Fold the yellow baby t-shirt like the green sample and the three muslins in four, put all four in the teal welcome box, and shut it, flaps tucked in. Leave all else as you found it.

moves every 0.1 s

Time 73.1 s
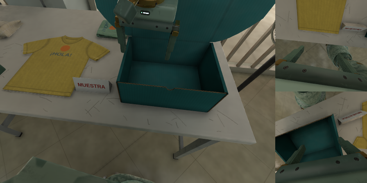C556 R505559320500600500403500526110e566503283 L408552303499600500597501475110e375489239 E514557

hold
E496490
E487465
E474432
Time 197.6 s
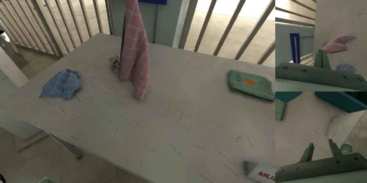C548 R584559282500600499522499402050e625518225 L497513344525576560462564434002e418502314 E522548

L526469499510497492500
L526469498510497491500
L525470498510497492500
L520476499509497494500
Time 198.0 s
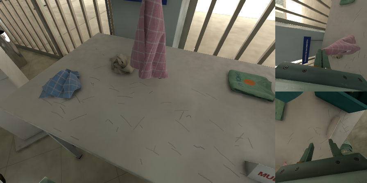C548 R584559282500600499522499402050e625518225 L509499343530562572474578443002e427496313 E522548

L514484499506498495500
L506492499
L501497499501500499500
hold
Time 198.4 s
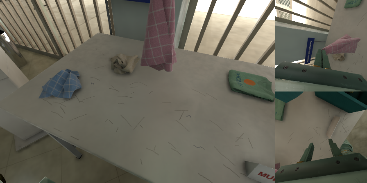C548 R584558282500600499522500402050e625518225 L512496343531558575478581446002e430494313 E522548

hold
hold
hold
hold
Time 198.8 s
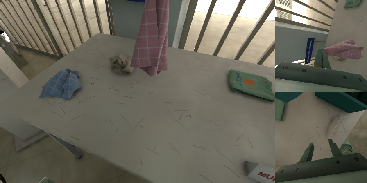C548 R584559282500600499522500402050e625518225 L512496343531558575478581446002e430494313 E522548

E499498
E486483
E464457
E443433
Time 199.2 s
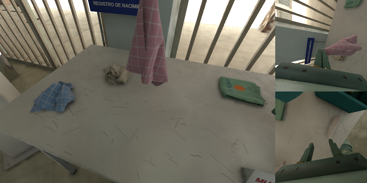C542 R579561288500600499530500405050e625520234 L502498342525558577483581444002e423496305 E517542

E436425
E449441
hold
hold
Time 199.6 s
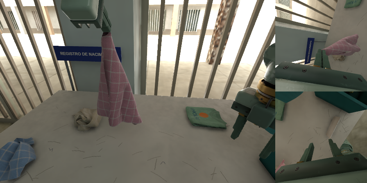C528 R565566301500600499549500413050e621525258 L479503339508558581494581442002e409502286 E505529

hold
hold
hold
hold
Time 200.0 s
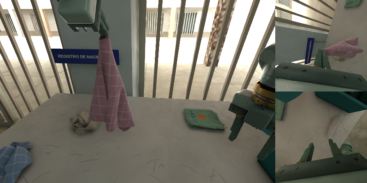C528 R565566302500600499550500413050e621526259 L478503338508558581495581442002e409502285 E505528

hold
hold
hold
hold
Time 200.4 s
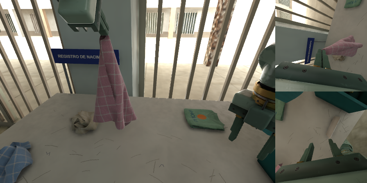C528 R565566302500600499550500413050e620526259 L478503338508558581495581442002e409502285 E505528

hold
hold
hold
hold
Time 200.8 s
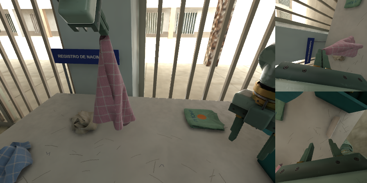C528 R565566302500600499550500413050e620526259 L478503338508558581495581442002e409502285 E505528

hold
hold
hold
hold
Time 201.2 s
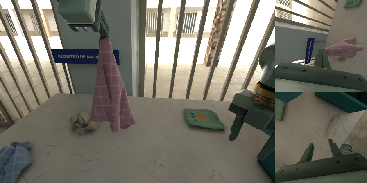C528 R565566302500600499550500413050e621526259 L478503338508558581495581442002e409502285 E505528

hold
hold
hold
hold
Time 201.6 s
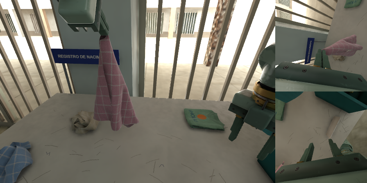C528 R565566302500600499550500413050e621526259 L478503338508558581495581442002e409502285 E505528

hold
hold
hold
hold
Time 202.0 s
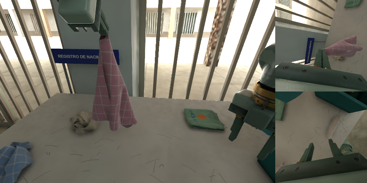C528 R565566302500600499550500413050e621526259 L478503338508558581495581442002e409502285 E505528

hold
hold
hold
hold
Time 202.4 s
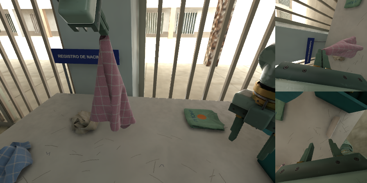C528 R565566302500600499550500413050e621526259 L478503338508558581495581442002e409502285 E505528

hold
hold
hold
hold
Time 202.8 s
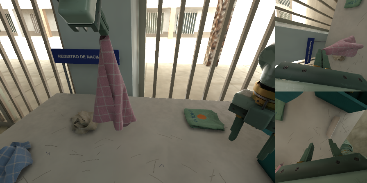C528 R565566302500600499550500413050e621526259 L478503338508558581495581442002e409502285 E505528

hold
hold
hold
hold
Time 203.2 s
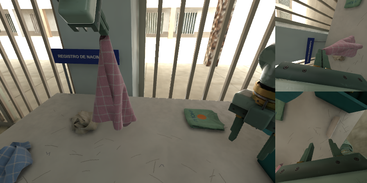C528 R565566302500600499550500413050e621526259 L478503338508558581495581442002e409502285 E505528

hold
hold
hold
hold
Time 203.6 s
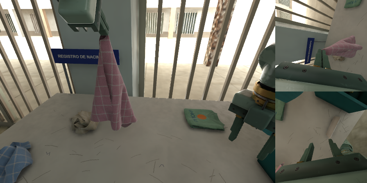C528 R565566302500600499550500413050e621526259 L478503338508558581495581442002e409502285 E505528

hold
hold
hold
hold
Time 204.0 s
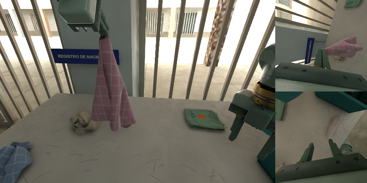C528 R565566302500600499550500413050e621526259 L478503338508558581495581442002e409502285 E505528

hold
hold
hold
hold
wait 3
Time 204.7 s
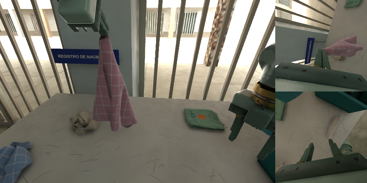C528 R565566302500600499550500413050e621526259 L478503338508558581495581442002e409502285 E505528

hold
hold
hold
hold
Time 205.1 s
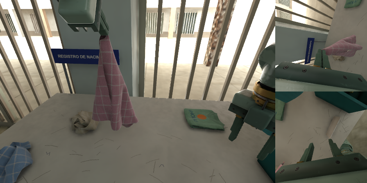C528 R565566302500600499550500413050e621526259 L478503338508558581495581442002e409502285 E505528

R498499500502496499500
R495499502503492498500
R492498503505489497500
R490498504506486496500
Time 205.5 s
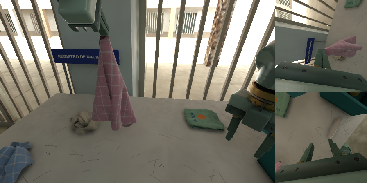C528 R563566303503600504558502419050e619525260 L478503338508558581495581442002e409502285 E505528

R489498505506485496500
R490498505506485497500
R490498504506484497500
R490498504507484496500e495492502
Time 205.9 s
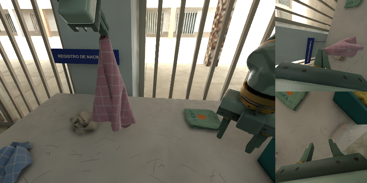C528 R558565305506599514576505435050e617522263 L478503338508558581495581442002e409502285 E505528

R489498505507485496500
R489498504506485497500
R490499504506485497500
R490499505506485496500
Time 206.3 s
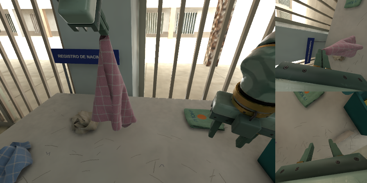C528 R554565307507597525589505455050e615520264 L478503338508558581495581442002e409502285 E505528

R489499505506485496500
R488499504506485497500
R489499504506484497500
R490499504507484496500
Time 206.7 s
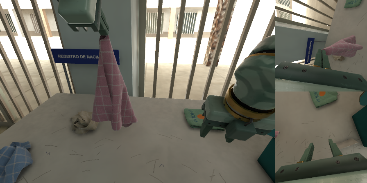C528 R549565309505593535597503477050e613519265 L478503338508558581495581442002e409502285 E505528

R489499505507485497500
R489499505506485498500
R489500504506485501500
R489500504507485503500
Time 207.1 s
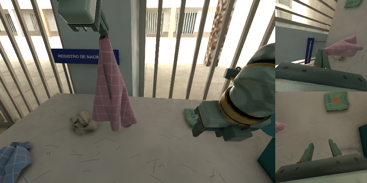C528 R544565312499589545600501501050e613520266 L478503338508558581495581442002e409502285 E505528

R490499505507485504500 L500499499
R489499505507485504500
R489500504506485504500
R489500504506485504500
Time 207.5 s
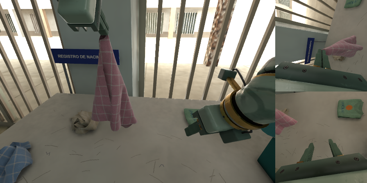C528 R539565314483584551597505524050e617526264 L478503338508558581495581442002e409502285 E505528

R489501504507485504500
R489501505507485504500
R489500505506484504500
R489500505506484504500
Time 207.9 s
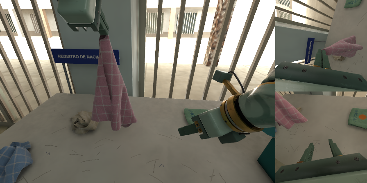C528 R534565316466578553588507546050e620532262 L478503338508558581495581442002e409502285 E505528

R489501504507485504500
R489501504507485504500
R488501504507485504500e503508497
R488501505506485504500e503509498
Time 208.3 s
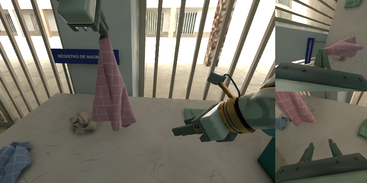C528 R529566319450570551575506566050e622536261 L478503338508558581495581442002e409502285 E505528

R489501505506485504500e502511499
R489502504506485504500
R488502504507484504500
R488501504506485504500
